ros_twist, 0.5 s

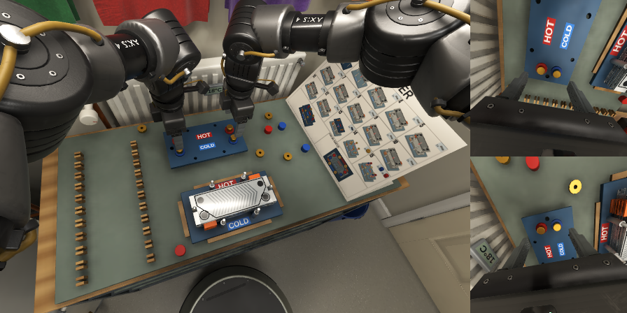R 629 -111 117, 0 0 -100, -100 1 0, 78. L 631 57 118, 0 0 -100, -100 1 0, 78. Base. Camera 267 73 638, 42 -25 -87, -32 -94 12

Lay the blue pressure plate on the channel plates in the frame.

right_twist: {linear: {x: -0.002, y: 0.000, z: -0.099}, angular: {x: 0.00, y: 0.00, z: 0.00}}
right_gripper: {position: 0.078}
left_twist: {linear: {x: -0.002, y: 0.002, z: -0.101}, angular: {x: 0.00, y: 0.00, z: 0.00}}
left_gripper: {position: 0.078}
cmd_vel: {linear: {x: 0.000, y: 0.000}, angular: {z: 0.000}}
